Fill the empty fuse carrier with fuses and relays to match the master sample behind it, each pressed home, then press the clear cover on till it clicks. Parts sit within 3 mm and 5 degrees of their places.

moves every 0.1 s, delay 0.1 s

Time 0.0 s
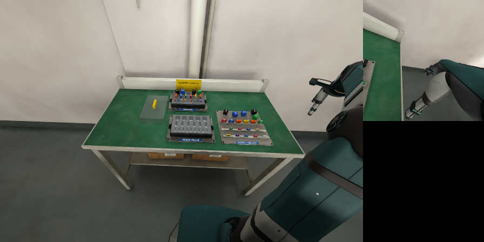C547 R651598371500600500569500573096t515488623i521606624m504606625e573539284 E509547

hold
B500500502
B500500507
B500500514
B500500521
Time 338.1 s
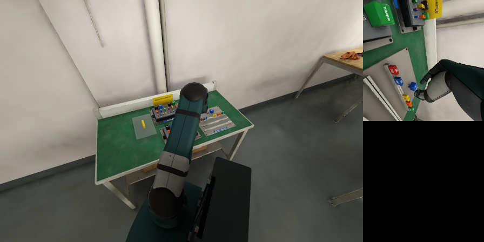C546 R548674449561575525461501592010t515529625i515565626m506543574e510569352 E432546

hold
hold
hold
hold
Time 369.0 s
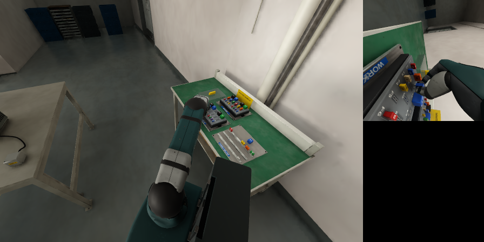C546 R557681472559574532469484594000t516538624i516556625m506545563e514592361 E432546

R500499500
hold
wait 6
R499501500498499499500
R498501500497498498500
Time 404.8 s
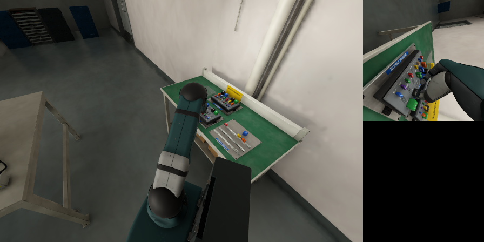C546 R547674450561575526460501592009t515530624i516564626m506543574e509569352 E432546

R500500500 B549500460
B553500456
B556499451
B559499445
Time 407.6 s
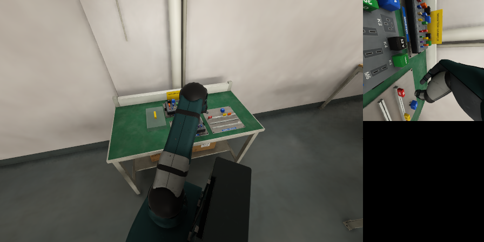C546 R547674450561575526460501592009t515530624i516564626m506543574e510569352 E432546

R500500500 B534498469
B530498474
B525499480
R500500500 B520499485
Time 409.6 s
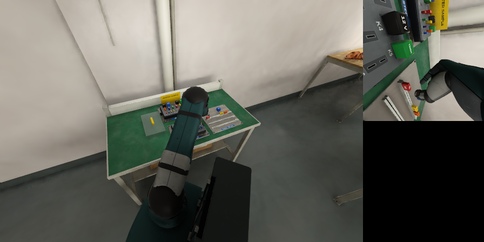C546 R552684451562574525462501592009t515530624i516564626m506543574e513577356 E432546

R507513501
R503507501
R501502500
hold
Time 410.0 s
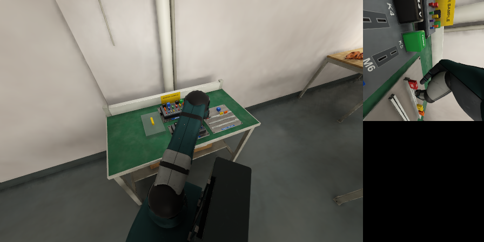C546 R554687452563573525462500593009t515530624i516564626m506543574e514581357 E432546

hold
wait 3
R499505500
R497510500501500501500
R498510500
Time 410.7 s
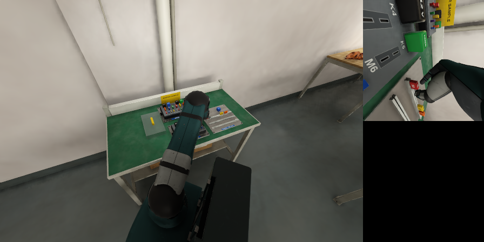C546 R553690452563574526462500593009t515530624i516564626m506543574e514582358 E432546

R499508500500500500500
R500504500
hold
hold
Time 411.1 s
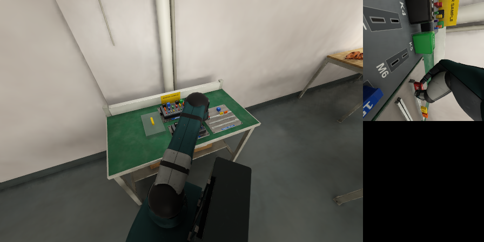C546 R553692452563574526462500593009t515530624i516564626m506543574e514584359 E432546

Rt500504501i500494500
hold
Rt500504500i500494500
Rt500506500i501493500
Rt500506500i501494500
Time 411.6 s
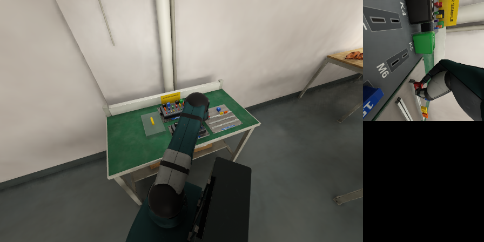C546 R553692452563574526462500593001t515534625i516558626m506544574e514584359 E432546

Rt500505500i501493500
Rt501504498i501493497
Rt501511496i502487495m500500497
Rt502518493i503481492
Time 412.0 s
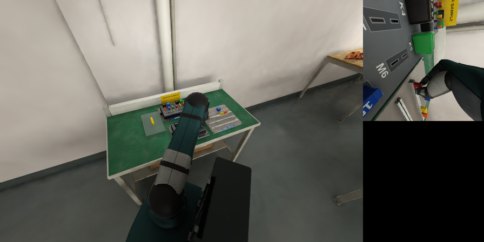C546 R553692452563574526462500593000t515535625i516554626m506544574e514583358 E432546

R500501499t502521492i503483492m500500497
Rm500500497
Rm500500497
Ri504482492m500500497
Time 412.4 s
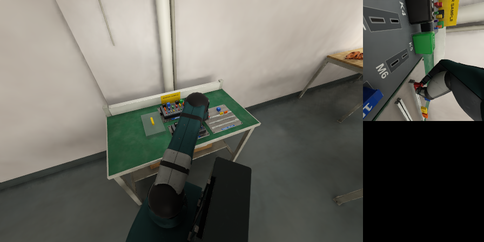C546 R553692452563574526462500593000t515537624i516555626m506544570e514584359 E432546

hold
Rt502517493i501480491m500500497
R500498498
R499490498t500518493i492480490m500500497
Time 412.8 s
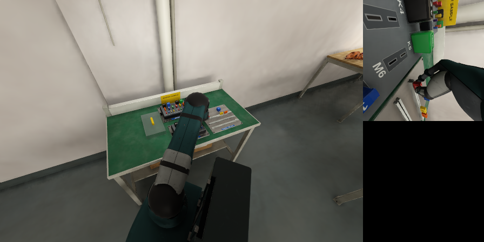C546 R553691451563574526463499593000t515538624i523556626m506544567e514583358 E432546

R501478502t503517494i497479491m500500497
R502470506
R505468515t509516494i500481491m500501498
R509470529
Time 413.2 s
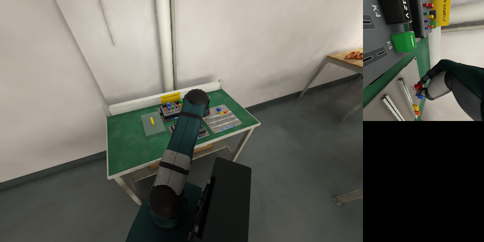C546 R554680455563574526462500593000t511538623i519554626m506544564e514578356 E432546

R512478536t511517494i500482492
R511490536i502483493
R508498527
R503500512t510518493i499481491
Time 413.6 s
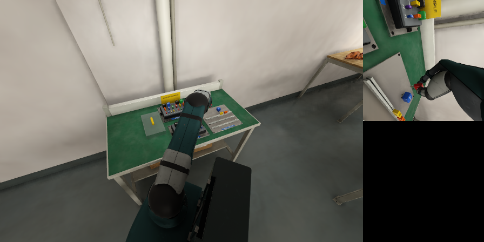C546 R559674469562574525462500593000t513537624i516555626m506545563e515586359 E432546

Rt510518493i504482492
hold
Rt504518493
Ri498480491
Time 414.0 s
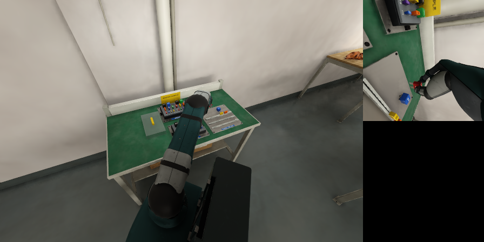C546 R559674470563574526462500593000t519537624i524554626m506545563e515587360 E432546

Ri496479490 B500500500
R500500500 B498500502
Rt505518493i501482492 B493500506
B488500509
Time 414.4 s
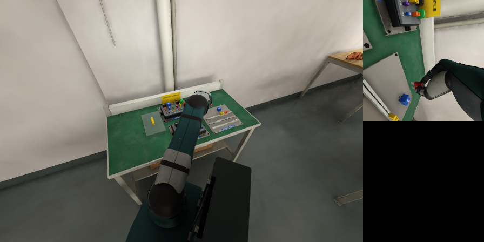C546 R559674470563574526462500593000t518537624i516555626m506545563e515587360 E432546

R501500499500500500500 B484500510
B479500513
B474500516
Rt501518493i503483493 B470500517
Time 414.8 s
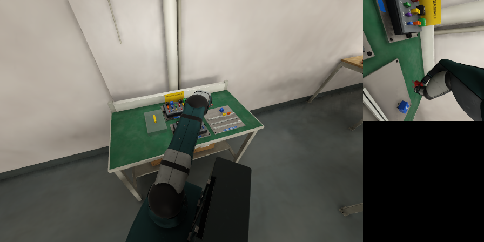C546 R559674470563574526462500593000t520537624i516555626m506545563e515587360 E432546

B465500521
R499500501 B461500526
B457500531
R499499500t500518494i503482493 B454500535
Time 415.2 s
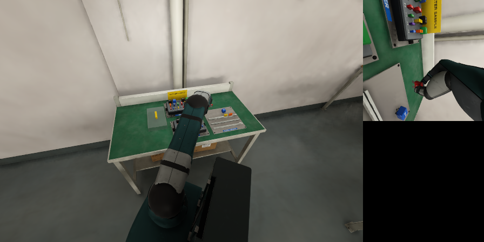C546 R559674470563574526462500593000t519537624i516555626m506545563e515587360 E432546

B450500540
B446500545
R500501500 B443499550
B441499555
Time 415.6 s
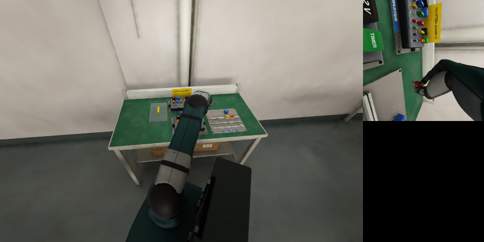C546 R559674470562574526462500593000t519537624i516555626m506545563e514587360 E432546

B438498557
Rt500517493i504481492 B435498561
R500500500 B433497563
B431497565
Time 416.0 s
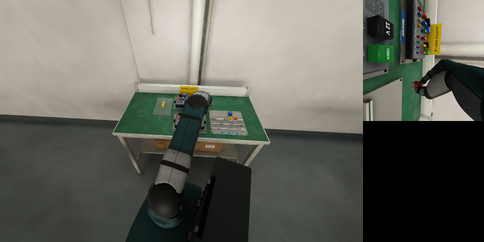C546 R559674470562574526462500593000t517538624i523555626m506545563e514587360 E432546

Ri497480491 B429497566
Rt505515494i495480490 B428496567
Rt508515494 B427496569
Rt510517494i502481492 B427496567
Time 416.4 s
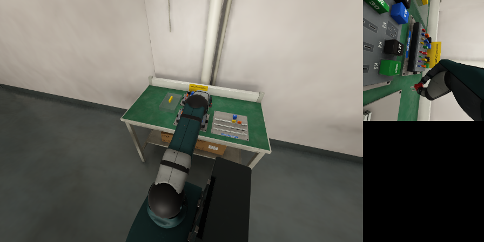C546 R559674470562574526462500592000t513537624i517554626m506545563e514587360 E432546

B427496567
Ri503483493 B427495568
B427495567
Rt502518493 B427496565
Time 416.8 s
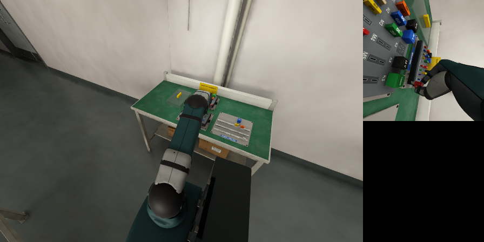C546 R559674470562574526462500592000t519537624i522555626m506545563e515587360 E432546

R500500500i498480491 B428496563
B430496564
B432495563
Rt506517494i501481492 B434496560
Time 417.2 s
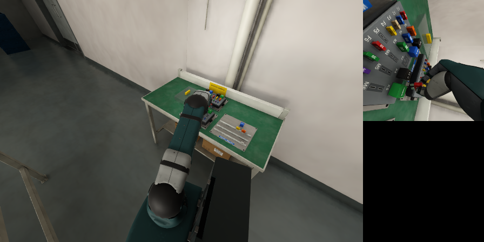C546 R558674470562574526462500592000t516537624i518555626m506545563e514587360 E432546

B436496556
R501500500i503482493 B439496555
B442496553
B445497548
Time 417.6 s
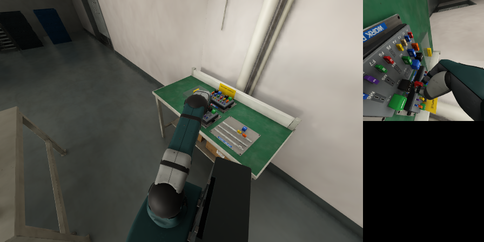C546 R559674470562574526462500592000t519537624i516555626m506545563e514587360 E432546

Rt501518493i503482492 B447497545
B451497543
B455498540
B460498535
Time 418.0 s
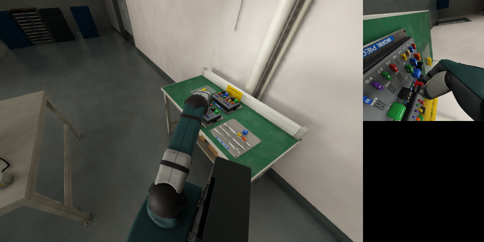C546 R559674470562574526462500592000t519537624i516555626m506545563e514587360 E432546

R500500500 B464498532
R500500500t500517494 B467498528
B472499522
B477499517
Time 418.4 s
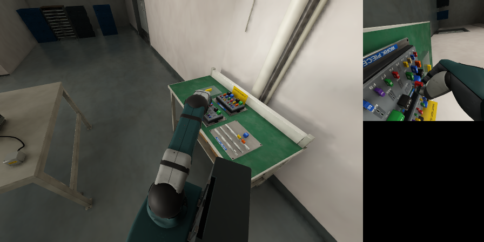C546 R559674470562574526462500593000t519537624i516555626m506545563e514587360 E432546

R500500500 B482499514
R500500500 B486499511
B491499507
Rt499518493i503481492 B496499504
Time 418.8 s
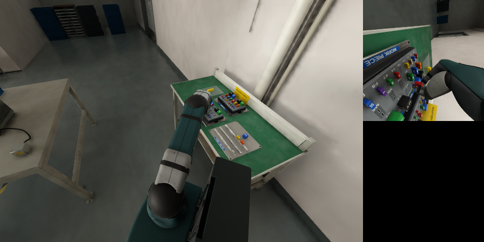C546 R559674470562574526462500593000t518536624i516555626m506545563e514587360 E432546

hold
hold
Rt504517494i496481491
Rt509515495i494483491
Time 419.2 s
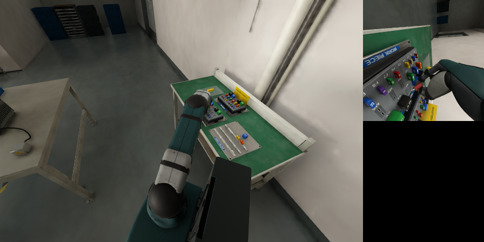C546 R559674470563574526462500593000t509542622i524551625m506545563e515587360 E432546

Rt508512496i495486493
hold
Rt511517494
hold
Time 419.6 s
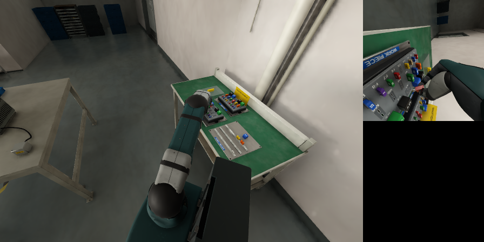C546 R559674470563574526462500593000t506538623i517552625m506545563e515587360 E432546

hold
Rt510516495i502486494
Rt510514496i502487495
Rt510513497i502489496
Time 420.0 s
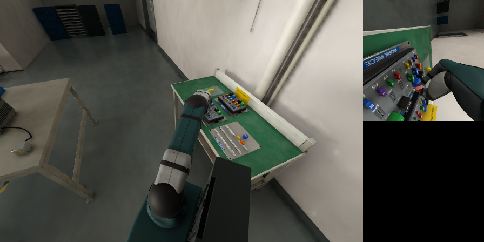C546 R559674470563574526462500593000t506538623i517552625m506545563e515587360 E432546

Rt510512497
Rt509511497i501490496
hold
hold
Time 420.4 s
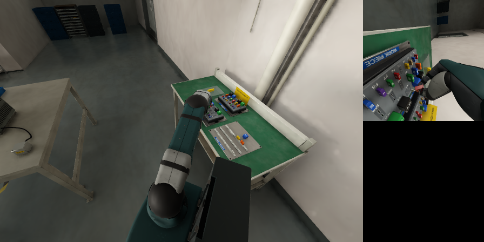C546 R559674470563574526462500593000t506538623i517552625m506545563e515587360 E432546

Rt508510497i501490496
Ri501491496
hold
Rt507510498
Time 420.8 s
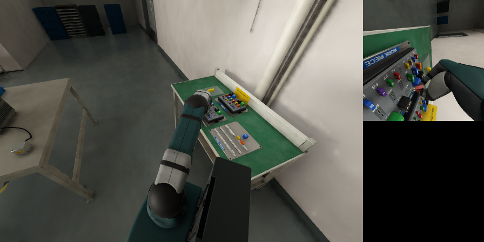C546 R559674470563574526462500593000t507537623i517552625m506545563e515587360 E432546

hold
hold
Rt506509498i501492498
Rt506508498i501493498
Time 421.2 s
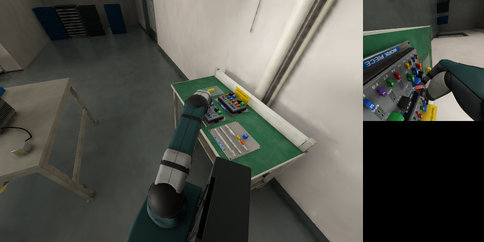C546 R559674470563574526462500593000t507537623i517553625m506545563e515587360 E432546

Ri501493498
Rt506507498
Rt506507499i501494498
Rm500500501
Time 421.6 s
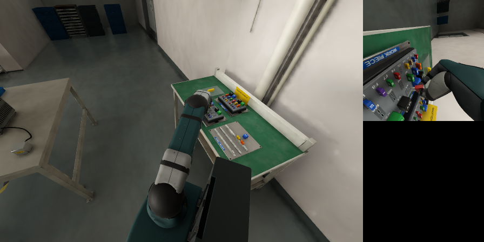C546 R559674470563574526462500593000t507537623i517553626m506545563e515587360 E432546

hold
Rt505507499
hold
Rm500500501
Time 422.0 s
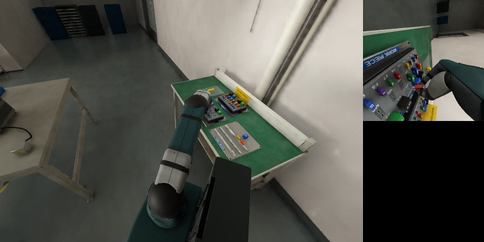C546 R559674470563574526462500593000t508536624i517553626m506545564e515587360 E432546

hold
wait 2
Rt505506498i500495498
Rt505505499m500500501
Ri500496498
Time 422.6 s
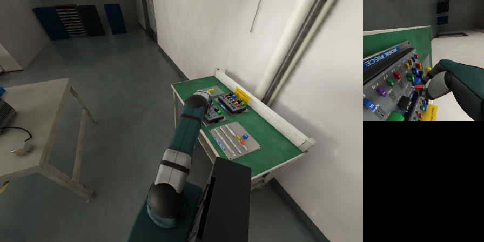C546 R559674470563574526462500593000t508536624i517554626m506545565e515587360 E432546

Rt505505499m500499502
hold
hold
Rm500500501
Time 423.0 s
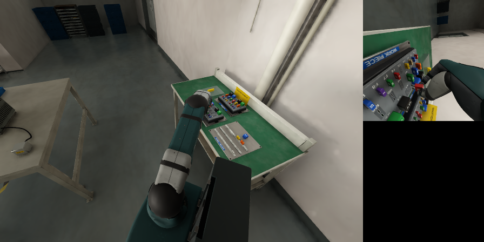C546 R559674470563574526462500593000t510535624i516554625m506544567e515587360 E432546

hold
hold
Ri501495499m500500501
hold
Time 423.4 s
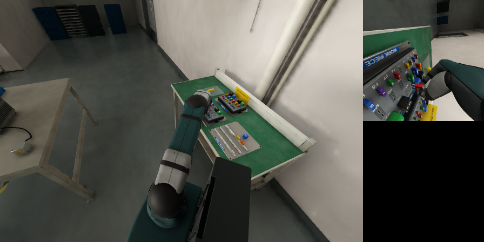C546 R559674470563574526462500593000t510535624i516554626m506544567e515587360 E432546

hold
Rt503505499
hold
hold
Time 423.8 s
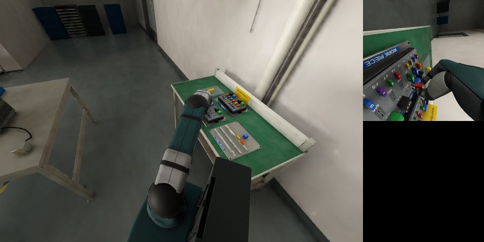C546 R559674470563574526462500593000t511535624i517555626m506544568e515587360 E432546

R500504498505501500500
R500509496509502499500
R501512496511502499500
R501512496512502499500
